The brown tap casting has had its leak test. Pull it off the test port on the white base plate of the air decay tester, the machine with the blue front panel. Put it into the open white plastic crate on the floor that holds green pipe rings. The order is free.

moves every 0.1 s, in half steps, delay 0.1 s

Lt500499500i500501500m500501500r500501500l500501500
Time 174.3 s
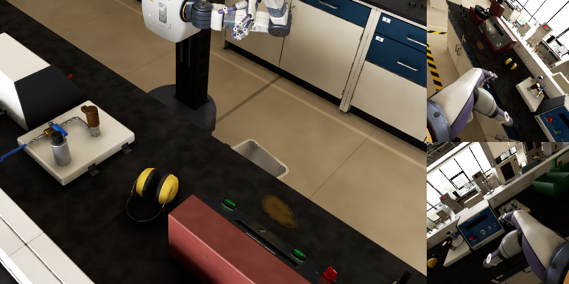C544 R380704681519542411402500479096t515488623i521606624m504606625r487607622l472604602e336718775 L522701611414543472459475588096t515512623i521394624m504394625r487393622l472396602e584741687

L491504493t500489501i500512501m500512500r500512500l500509505
L477510484500498498500i500507501
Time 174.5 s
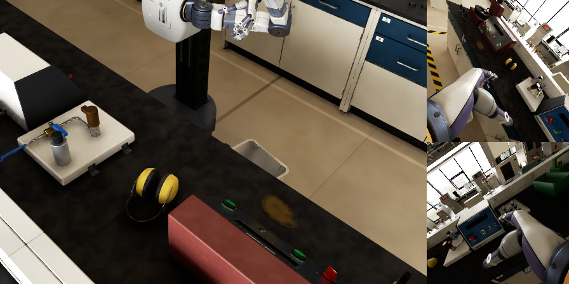C544 R380704681519542411402500479096t515488623i521606624m504606625r487607622l472604602e336718775 L522701611414543472459475588096t515511623i521396625m504394625r487394622l472397603e584741687

L458516473498496496500t500492501i500506501m500505500r500505500
L443520464498494496500t500498500i500501500m500499500r500503500l501503501
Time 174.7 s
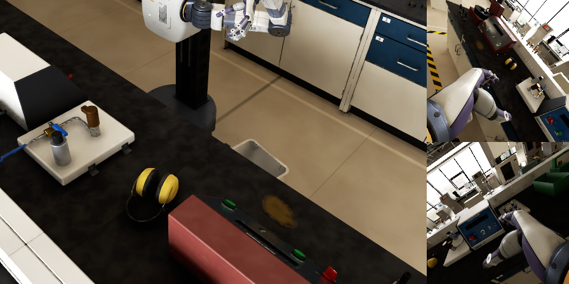C544 R380704681519542411402500479096t515488623i521606624m504606625r487607622l472604602e336718775 L519702608415544471458476588084t515502624i521403625m504404625r487404622l472403606e584740686

L433522455498494496500t500489501i500507501m500502500
L422524447496494494500t500499500i500503500
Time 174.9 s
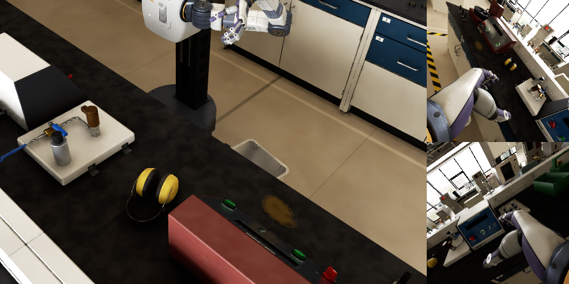C544 R380704681519542411402500479096t515488623i521606624m504606625r487607622l472604602e336718775 L512704604416545469456477587083t515501624i521404626m504402625r487404622l473406608e583738683

L418526445496492494500t500486501i500506501m500505500
L416528446496492494500t500504499i500499499m500501500e469484422
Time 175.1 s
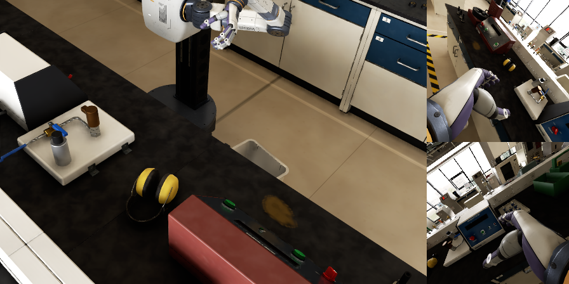C544 R380704681519542411402500479096t515488623i521606624m504606625r487607622l472604602e336718775 L504707598418546467454480586075t515497625i521408626m504406625r488405622l473408608e582735677

L414528446496492494500e457498405
L414526444496492494500t500508499i500497499
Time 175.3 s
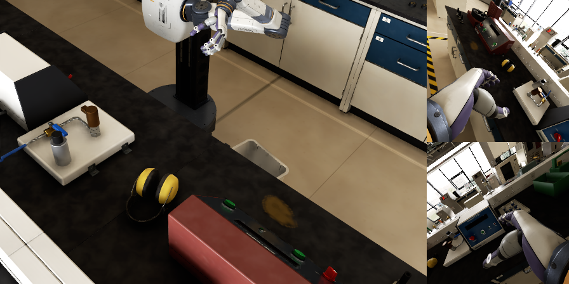C544 R380704681519542411402500479096t515488623i521606624m504606625r487607622l472604602e336718775 L495710592420548464451482585071t515494625i521409626m504407625r488405622l473408608e578734669

L414526444496492494500
L414528442496492494500
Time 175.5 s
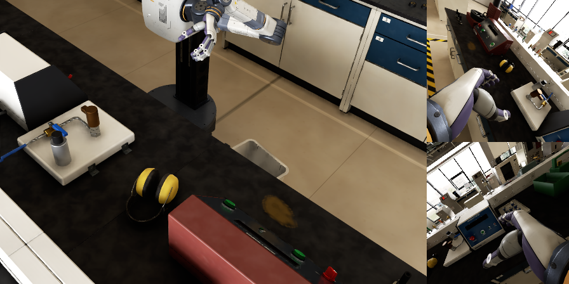C544 R380704681519542411402500479096t515488623i521606624m504606625r487607622l472604602e336718775 L485713586422549461448485584078t515499624i521407625m504406625r488405622l473408608e573735658

L416528444496492494500
L416528444496492494500
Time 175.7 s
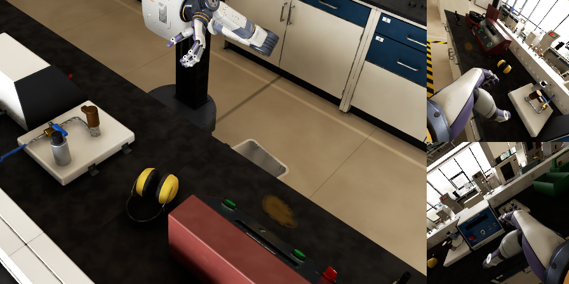C544 R380704681519542411402500479096t515488623i521606624m504606625r487607622l472604602e336718775 L474717578425550457445488582079t515500624i521406625m504406625r488405622l473408608e557743639

L414526444496492494500e392544421
L412528444496492494500
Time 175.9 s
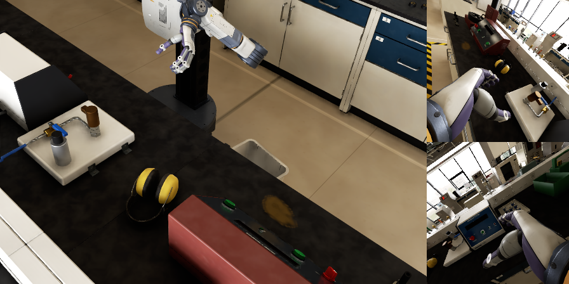C544 R380704681519542411402500479096t515488623i521606624m504606625r487607622l472604602e336718775 L468719574427551455443489581079t515500624i521406625m504406625r488405622l473408608e551746634

L414528444496492494500
L416530444496492494500
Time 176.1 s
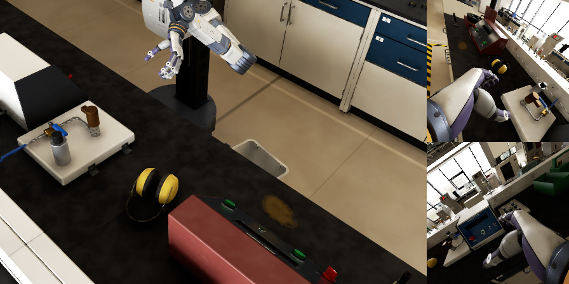C544 R380704681519542411402500479096t515488623i521606624m504606625r487607622l472604602e336718775 L458722567429552452440492580079t515500624i521406625m504406625r488405622l473408608e540750627

L418530443496492494500
L418532445496492494500
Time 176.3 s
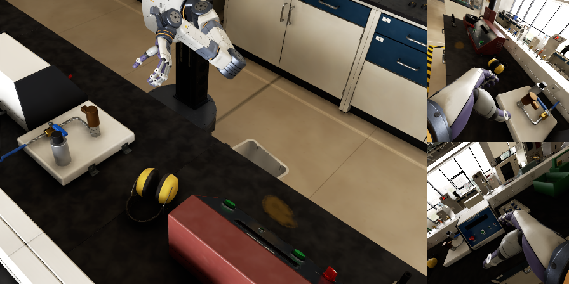C544 R380704681519542411402500479096t515488623i521606624m504606625r487607622l472604602e336718775 L449726561432553450438494578079t515500624i521406625m504406625r488405622l473408608e530752622

L420536443496492494500e419508482
L422538443496492494500e425504487
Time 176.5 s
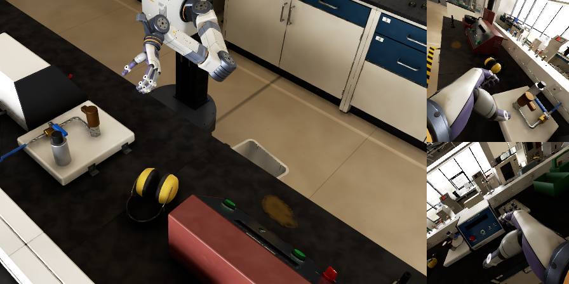C544 R380704681519542411402500479096t515488623i521606624m504606625r487607622l472604602e336718775 L440729555434554447436497576079t515500624i521406625m504406625r488405622l473408608e520754620

L428538447496494496500
L439534452
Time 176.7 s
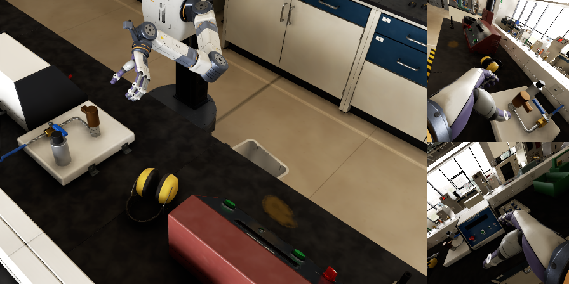C544 R380704681519542411402500479096t515488623i521606624m504606625r487607622l472604602e336717775 L432733549437555445434499575079t515500624i521406625m504406625r488405622l473408608e512754618

L451532461
L464528468500500500500
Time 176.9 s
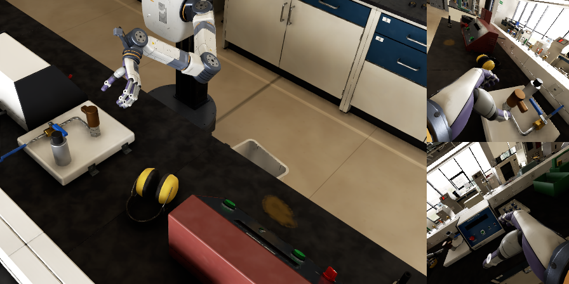C544 R380704681519542411402500479096t515488623i521606624m504606625r487607622l472604602e336717775 L425737544438554444433500574079t515500624i521406625m504406625r488405622l473408608e505755618

L479518479
hold
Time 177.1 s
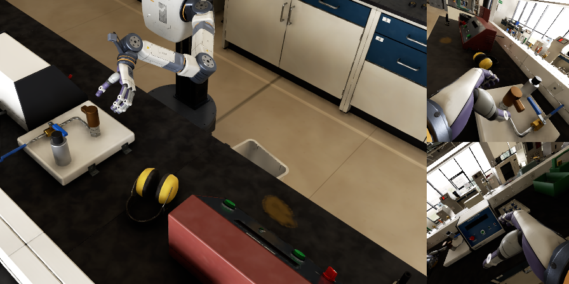C544 R380704681519542411402500479096t515488623i521606624m504606625r487607622l472604602e336718775 L422740540438555444433500574079t515500624i521406625m504406625r488405622l473408608e499756618

hold
hold
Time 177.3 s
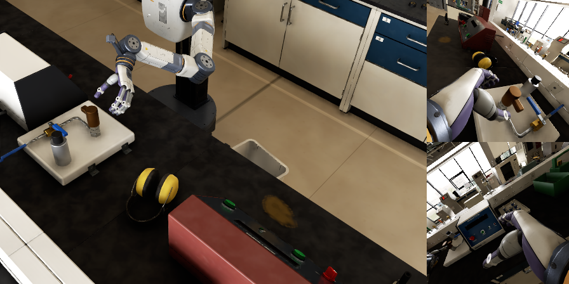C544 R380704681519542411402500479096t515488623i521606624m504606625r487607622l472604602e336718775 L421740540438555444433500574079t515500624i521406625m504406625r488405622l473408608e499756618

L500502498t500498500i500502500m500501500r500501500l499501500
L487514485t500494500i500506500m500505500r500505500l499506501
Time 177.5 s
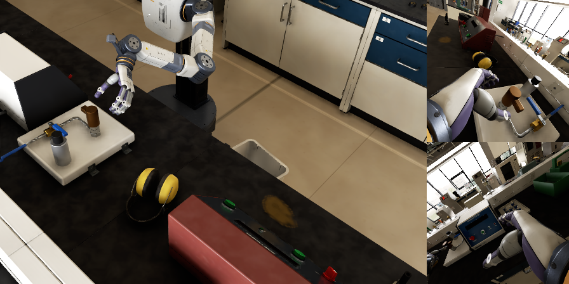C544 R380704681519542411402500479096t515488623i521606624m504606625r487607622l472604602e336718775 L422740540438554444433500574079t515500624i521406625m504406625r488405622l473408608e499756618

L474528474l499505501
L468532470t500494500i500506500m500505500r500505500l499502500
